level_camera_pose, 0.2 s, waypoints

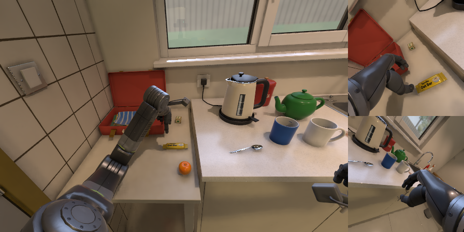R 364 331 185, 25 91 34, 54 -42 73, 20, tips 15 29 124, 23 64 125, 6 65 125, -10 40 66, -21 39 60. L -54 402 553, 0 100 0, -3 0 -100, 55, tips 15 -12 124, 24 -81 125, 6 -82 125, -10 -40 66, -21 -39 60. Base. Head 43 28. Camera 1354, -3 53 85, 100 6 0
R591583296525591534554458573020t500500500i500500500m500500500r500500500l500500500 L486600388500600500497500400055t500500500i500500500m500500500r500500500l500500500 B500500500 E500500

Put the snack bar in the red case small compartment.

L492609382500600499496499400054 B500500501 E495504
